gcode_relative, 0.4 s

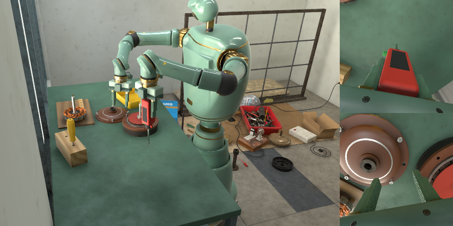R 516 -97 87, 10 14 -98, -79 62 1, 59. L 519 320 244, 1 0 -100, -40 92 0, 42. Base. Camera 931 1362 842, -39 -79 -47, -91 42 4

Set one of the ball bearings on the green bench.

T1 G91 G1 X-46.7 Y62.8 Z25.2 A11.2 B-8.9 C-1.1 S55.3
T2 G91 G1 X0.0 Y0.0 Z0.0 A0.0 B0.0 C0.0 S31.6
